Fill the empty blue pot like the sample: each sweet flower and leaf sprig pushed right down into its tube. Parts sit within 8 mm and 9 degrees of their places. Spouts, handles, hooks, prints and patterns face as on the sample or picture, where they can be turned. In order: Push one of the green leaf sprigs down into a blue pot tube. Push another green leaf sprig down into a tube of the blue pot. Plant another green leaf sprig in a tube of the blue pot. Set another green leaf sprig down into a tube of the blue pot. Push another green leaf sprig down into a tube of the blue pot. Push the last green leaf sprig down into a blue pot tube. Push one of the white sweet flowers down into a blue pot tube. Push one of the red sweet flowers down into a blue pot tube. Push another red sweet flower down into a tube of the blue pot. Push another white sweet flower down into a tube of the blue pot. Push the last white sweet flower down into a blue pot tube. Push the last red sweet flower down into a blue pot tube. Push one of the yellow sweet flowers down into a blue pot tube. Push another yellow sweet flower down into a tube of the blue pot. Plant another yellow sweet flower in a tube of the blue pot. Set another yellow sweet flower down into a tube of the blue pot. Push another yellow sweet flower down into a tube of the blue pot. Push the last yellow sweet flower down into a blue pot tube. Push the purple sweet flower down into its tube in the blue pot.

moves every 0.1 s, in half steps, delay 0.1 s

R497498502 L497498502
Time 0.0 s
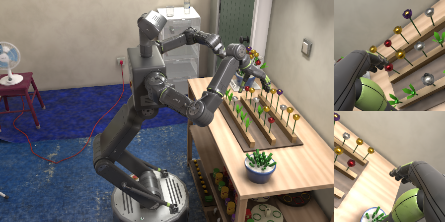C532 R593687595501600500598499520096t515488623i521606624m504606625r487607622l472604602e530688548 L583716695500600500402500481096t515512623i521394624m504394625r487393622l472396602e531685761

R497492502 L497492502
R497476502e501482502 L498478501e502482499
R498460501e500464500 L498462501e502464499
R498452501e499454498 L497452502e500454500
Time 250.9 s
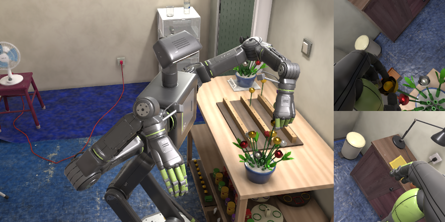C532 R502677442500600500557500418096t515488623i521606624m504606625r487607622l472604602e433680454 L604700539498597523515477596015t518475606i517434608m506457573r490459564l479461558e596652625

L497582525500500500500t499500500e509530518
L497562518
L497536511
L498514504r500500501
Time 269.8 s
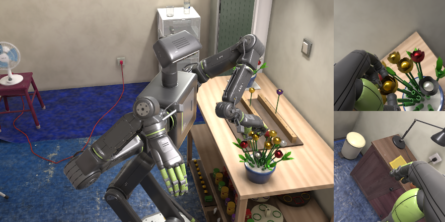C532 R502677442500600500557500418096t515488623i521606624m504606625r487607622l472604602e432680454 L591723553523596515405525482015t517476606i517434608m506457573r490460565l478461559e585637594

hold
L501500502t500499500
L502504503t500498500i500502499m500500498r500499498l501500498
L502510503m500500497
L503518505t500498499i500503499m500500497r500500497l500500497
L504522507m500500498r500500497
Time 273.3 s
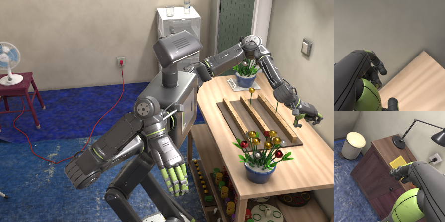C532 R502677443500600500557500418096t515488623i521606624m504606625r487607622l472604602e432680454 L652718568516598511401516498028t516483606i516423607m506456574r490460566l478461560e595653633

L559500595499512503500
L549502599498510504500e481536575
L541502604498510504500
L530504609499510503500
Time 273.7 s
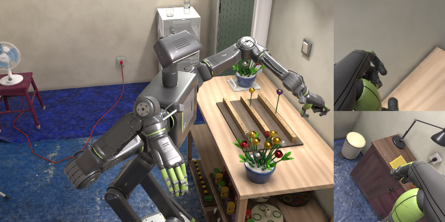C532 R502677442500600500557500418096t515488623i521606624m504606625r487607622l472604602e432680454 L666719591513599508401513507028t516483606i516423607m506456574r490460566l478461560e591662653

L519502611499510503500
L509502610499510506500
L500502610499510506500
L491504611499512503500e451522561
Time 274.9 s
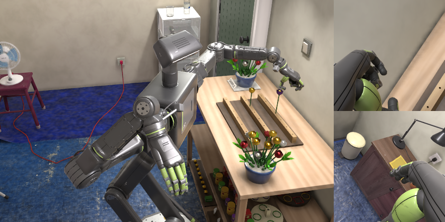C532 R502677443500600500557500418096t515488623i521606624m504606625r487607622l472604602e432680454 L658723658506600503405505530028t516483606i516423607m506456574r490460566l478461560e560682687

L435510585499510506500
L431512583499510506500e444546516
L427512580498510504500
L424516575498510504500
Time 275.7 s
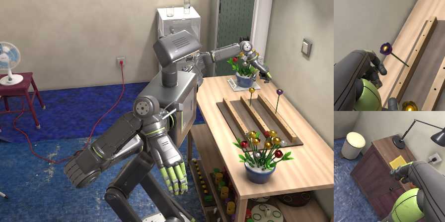C532 R501677443500600500557500418096t515488623i521606624m504606625r487607622l472604602e432680454 L626731694501600500410501543028t516483606i516423607m506456574r490460566l478461560e534699693

L488546507
L502528499
hold
L502498496500500500500
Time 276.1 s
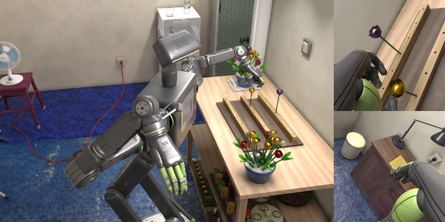C532 R501677443500600500557500418096t515488623i521606624m504606625r487607622l472604602e432680454 L620740698500600500410500544028t516483606i516423607m506456574r490460566l478461560e529704692

L501498497
L501500497
L501512494
L500524493
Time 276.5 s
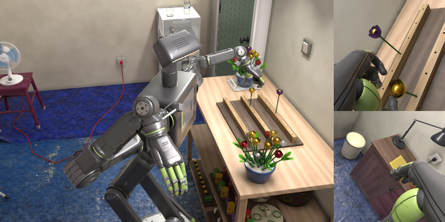C532 R501677443500600500557500418096t515488623i521606624m504606625r487607622l472604602e432680454 L621740698500600500410500544028t516483606i516423607m506456574r490460566l478461560e529704693

L501528494
L501526497
L501516497
hold
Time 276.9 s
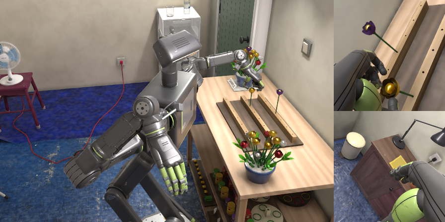C532 R501677443500600500557500418096t515488623i521606624m504606625r487607622l472604602e432680454 L620746697500600500410500544028t516483606i516423607m506456574r490460566l478461560e528705692

hold
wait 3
L502498496
L501498494
hold
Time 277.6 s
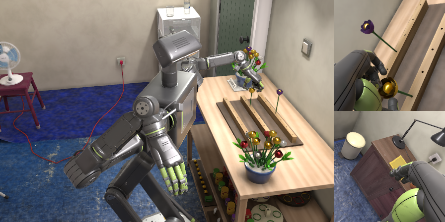C532 R501677443500600500557500418096t515488623i521606624m504606625r487607622l472604602e432680454 L621746696500600500410500544028t516483606i516423607m506456574r490460566l478461560e528705692

hold
hold
Lt501495500i500505500
hold
Li501505500
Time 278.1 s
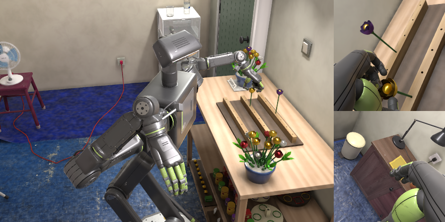C532 R501677443500600500557500418096t515488623i521606624m504606625r487607622l472604602e432680454 L621746696500600500410500544023t516480606i517427607m506456574r490460566l478461560e528705692

Lt501498500i501505500
hold
hold
Lt499501500m500500499l501500499
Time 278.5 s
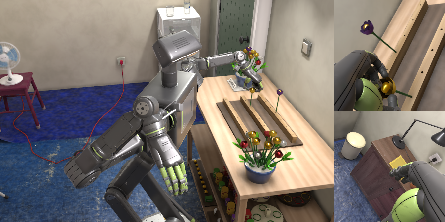C532 R501677443500600500557500418096t515488623i521606624m504606625r487607622l472604602e432680454 L621746696500600500410500544019t517478607i517431607m506456574r490460566l478461560e528705692

Lt499500499m500500497r500500498l501500497
Lt500499499i500502499r500500497
Lt500498500i500502500m500500497
Lm500500497r500499498l500499498
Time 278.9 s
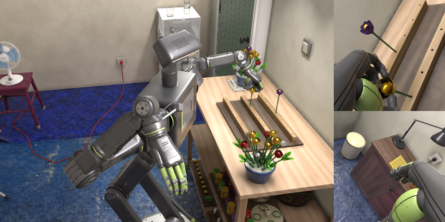C532 R501677443500600500557500418096t515488623i521606624m504606625r487607622l472604602e432680454 L621746696500600500410500544019t517478606i517432607m506456571r491460563l479461557e528705692

L502498499t500498500i500502500r499499498
L502494499t500498499i500503499
L502488499
L501474497
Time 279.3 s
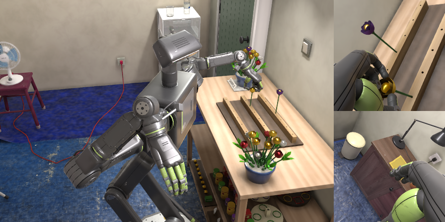C532 R501677443500600500557500418096t515488623i521606624m504606625r487607622l472604602e432680454 L621745696500600500410500544017t517476606i517432607m506456569r490459561l479460555e528705692

L501454497
L501428497500502500500e513490502
L502406496500504500500e523484502
L499402479498510501500e525480503
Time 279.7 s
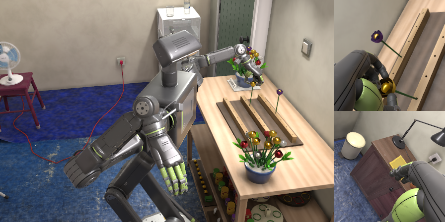C532 R501677443500600500557500418096t515488623i521606624m504606625r487607622l472604602e432680454 L620733696501600500411501545017t517476606i517433607m506456569r490459561l479460555e529703693

L495414449497522502500
L490432424496530500500t500498500i500503500m500500499r500499499l500500499
L486448405493534500500i500503499
L485460396493536500500i501504499m500500499r500499498
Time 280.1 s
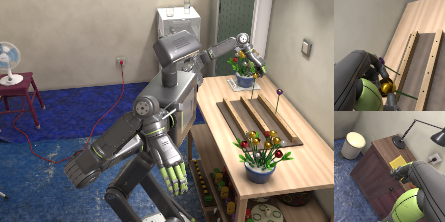C532 R501677443500600500557500418096t515488623i521606624m504606625r487607622l472604602e432680454 L618716684500600497420502560016t517476606i517433608m506456568r490459561l478460555e533699693

L485468396493536500500t501498500m500500499e518494498
L486472393492536498500t500499499e520496497
L486474393492536498500i500502499m500500501r500500501e522492498
L485476392493536497500i500502500l501500501e527484498
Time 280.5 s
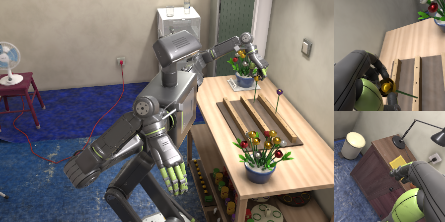C532 R501677443500600500557500418096t515488623i521606624m504606625r487607622l472604602e432680454 L615709661500600493439506579015t517475606i518434607m506456567r490458559l478460554e537698693

L485480392493536497500t499500500i500501500m500500502r500501502l501500502e527482498
L485480392491536496500t500501500m500500502r500501502e528480497
L486482393491536496500m500500503r500501502l500501502
L486484393492536495500r500500502
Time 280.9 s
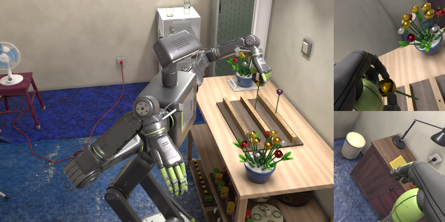C532 R502677443500600500557500418096t515488623i521606624m504606625r487607622l472604602e432680454 L611705637500599488464511593016t517476606i518434608m506456570r490459562l479460556e543694692

L485488392492536495500m500500502
L484490390492536495500t500499500
L484492390492534495500i500502499m500500499
L485494392491534494500t500498500
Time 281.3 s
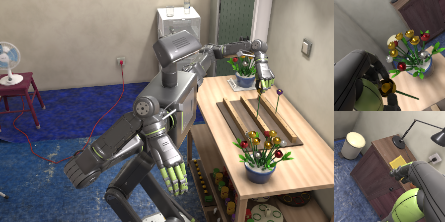C532 R502677443500600500557500418096t515488623i521606624m504606625r487607622l472604602e432680454 L606702610499599483494517598016t517476606i517434608m506456572r490459563l478461557e555683689

L485498392493536493500t500499500r500500499
L486504393493536493500e565450457
L487512395493534493500i500501500m500500501r500501500e566452450
L491532409493528493500r500500501e558468453
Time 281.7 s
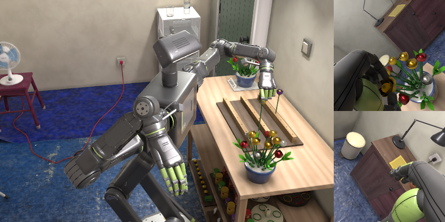C532 R502677443500600500557500418096t515488623i521606624m504606625r487607622l472604602e432680454 L603703589499598480519520596015t517475607i517434608m506456571r490459563l478461557e566675682

L494564433494520494500e543490464
L498576459495510496500t499500500m500500501r500500501l501500501
L499564479
L499540491
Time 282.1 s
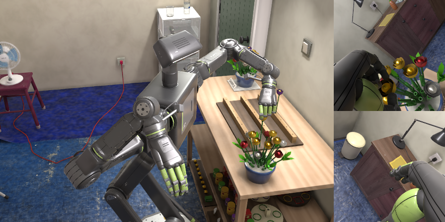C532 R502677442500600500557500418096t515488623i521606624m504606625r487607622l472604602e432680454 L602716575499597477531522592015t517475607i517434608m506457572r490460564l479461558e576671674

L502516499m500500501
L501502502500500500500r500500501
hold
hold
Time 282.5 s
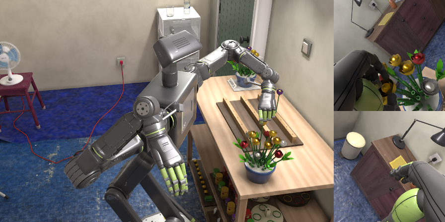C532 R502677443500600500557500418096t515488623i521606624m504606625r487607622l472604602e432680454 L602720575500597477531522592015t517476607i517434608m506457573r490460565l479461558e578673673

hold
hold
L499500503
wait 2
L501498502
hold
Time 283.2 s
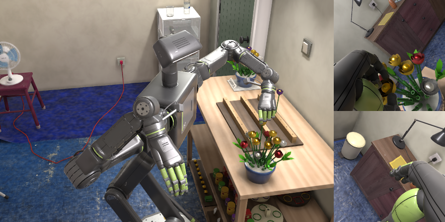C532 R502677443500600500557500418096t515488623i521606624m504606625r487607622l472604602e432680454 L602720575500597477531522592015t517476607i517434608m506457573r490460565l479461558e577673673

hold
L499500498499500498500
L497502495498500497500
L497504495
L499504498
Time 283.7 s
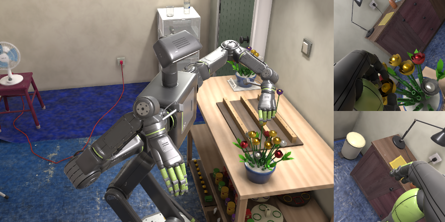C532 R502677443500600500557500418096t515488623i521606624m504606625r487607622l472604602e432680454 L602720574501597476532523592015t517476607i517434608m506457573r490460565l479461558e578673673

L500504500
L502506499
L502510499
L499510498
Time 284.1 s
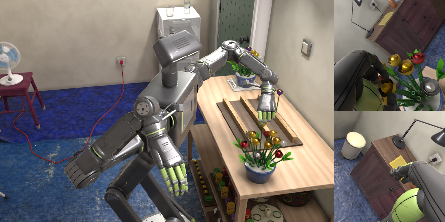C532 R502677443500600500557500418096t515488623i521606624m504606625r487607622l472604602e432680454 L602721574501597476532523592015t517476607i517434608m506457573r490460565l479461558e578673673

hold
hold
L501500502
hold
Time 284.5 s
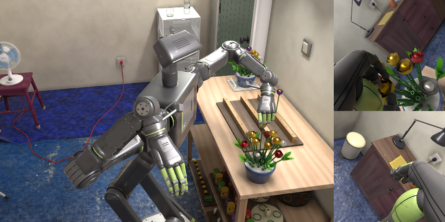C532 R502677443500600500557500418096t515488623i521606624m504606625r487607622l472604602e432680454 L602723573501597476532523592015t516475607i517435608m506457573r490460565l479461558e578673673

Lt500499499i500502499
L500504500t501498499i501503499m500500499r500500499l500500499
L499510498m500500497r500500497l500499498
L500518496t500498500
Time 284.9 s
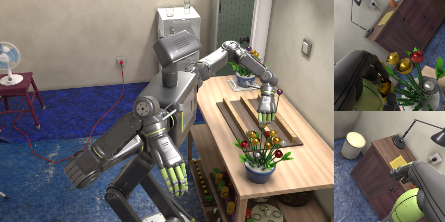C532 R502677443500600500557500418096t515488623i521606624m504606625r487607622l472604602e432680454 L602723573501597476532523592014t517475606i518436607m506457573r490460565l479461558e578674673

L500524496i500502500m500500497r500499498l500499498
L501526494t500498500i500502500r500499498
L501528494e507498493
L501528494i500502499
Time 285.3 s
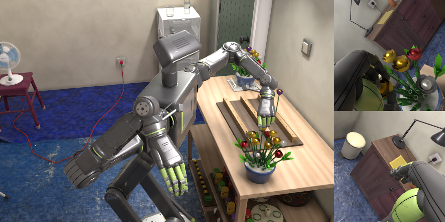C532 R502677443500600500557500418096t515488623i521606624m504606625r487607622l472604602e432680454 L602728572501597475532523592011t517473607i518437608m507456568r490459561l479460556e580674671

L500526496
L500518496
hold
hold
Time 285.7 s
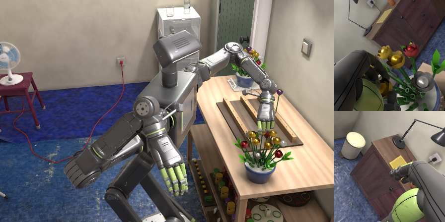C532 R502677443500600500557500418096t515488623i521606624m504606625r487607622l472604602e432680454 L602732571501597475532523592011t518473606i518437607m507456568r490459561l479460555e581675670

hold
L501500502i500501500
Lt499500500i500501500
L501498502t500502500i500498500
L501496502t500505500i500496499
Lt499509500i499488499m500500502r500500501l500500501
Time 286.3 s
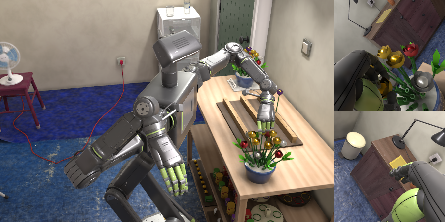C532 R502677443500600500557500418096t515488623i521606624m504606625r487607622l472604602e432680454 L602732571501597476532523592013t518474607i518435608m507456568r490459561l479460555e581675671

L501490502t497511501i498487500m500500504r500500502l500501502
L500474507t498506500i499491501m500500503l500501503
L502454518i499497500m500500504r500500502
L514448545501494502500t501499499r500500502
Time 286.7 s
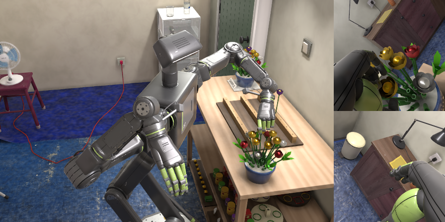C532 R502677443500600500557500418096t515488623i521606624m504606625r487607622l472604602e432680454 L602728572501597476532523592030t516484607i516423608m507457571r490459563l478461558e579674672

L530452571502490503500l501500501
L540466588505484504500r500500502
L543478593508480505500r500501501
L544488595508478505500r500501501l500500501
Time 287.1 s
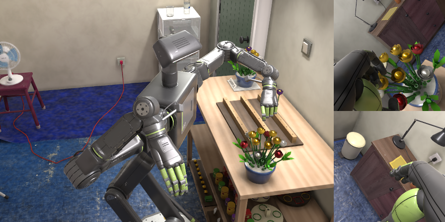C532 R502677443500600500557500418096t515488623i521606624m504606625r487607622l472604602e432680454 L608719586501597477524522595028t516483607i516423607m507457574r490459565l479461559e572676679

L548490593508478505500
L548494593508480505500
L547496591508480505500
L548500593508478505500
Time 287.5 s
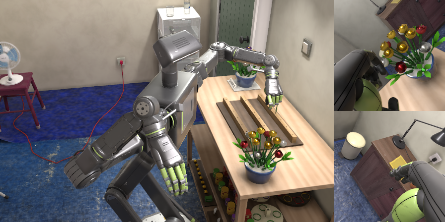C532 R502677443500600500557500418096t515488623i521606624m504606625r487607622l472604602e432680454 L618717606501598482508518598028t516483607i516423607m507457574r490460566l479461560e564679684

L548502593509478504500
L547504591509478504500
L547506591508478502500
L547506591508478502500
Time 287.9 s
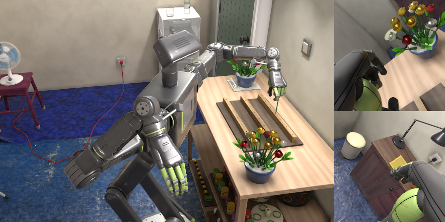C532 R502677443500600500557500418096t515488623i521606624m504606625r487607622l472604602e432680454 L628718627500599488491512599028t516483607i516423607m507457574r490460566l479461560e561681686

Re501500502 L546508589508478502500e507490496
L547512591508478502500
L548512590507478500500
L547518591508478502500
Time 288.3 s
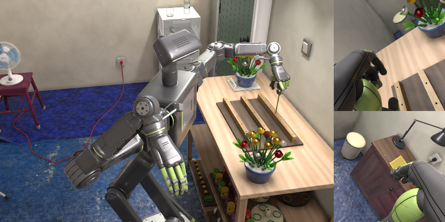C532 R502677443500600500557500418096t515488623i521606624m504606625r487607622l472604602e432680454 L639720648500600493474507596028t516483607i516423607m507457574r490460566l479461560e562680685

L546520589509480499500
L543528584509480499500e536486475
L540534576507482500500
L529532555
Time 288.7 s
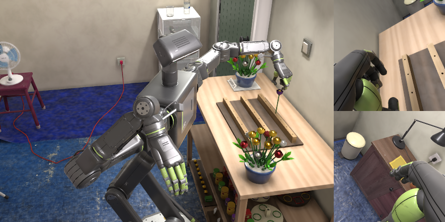C532 R502677443500600500557499418096t515488623i521606624m504606625r487607622l472604602e433681454 L650726670500600498457501590028t516483607i516423607m507457574r490460566l479461560e571677679

L515534528503496501500
L507522512502498499500
hold
hold
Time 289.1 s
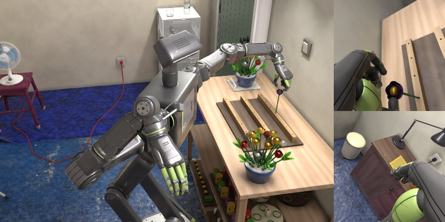C532 R502677443500600500557500418096t515488623i521606624m504606625r487607622l472604602e433681454 L653732676500600500454500589028t516483607i516423607m507457574r490460566l479461560e575679676

hold
hold
hold
L500498496
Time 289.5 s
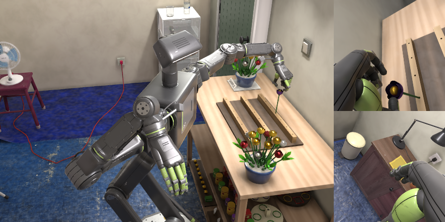C532 R502677443500600500557500418096t515488623i521606624m504606625r487607622l472604602e433681454 L653732676500600500454500589028t516483607i516423607m507457574r490460566l479461560e575679676

hold
L498498497
hold
hold
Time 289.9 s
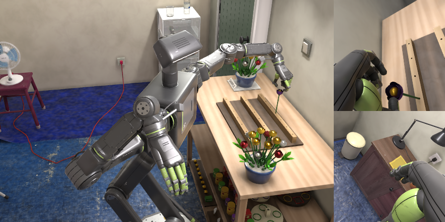C532 R502677443500600500557500418096t515488623i521606624m504606625r487607622l472604602e433681454 L653732675500600500454500589028t516483607i516423607m507457574r490460566l479461560e574679677

L504510502
L508524505
L506530501
L502530499
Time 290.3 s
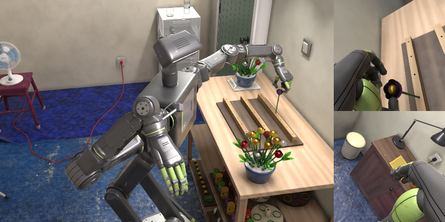C532 R502677443500600500557500418096t515488623i521606624m504606625r487607622l472604602e433681454 L654736676500600500454500589028t516483607i516423607m507457574r490460566l479461560e576680675

L499516498
hold
L498498501
hold
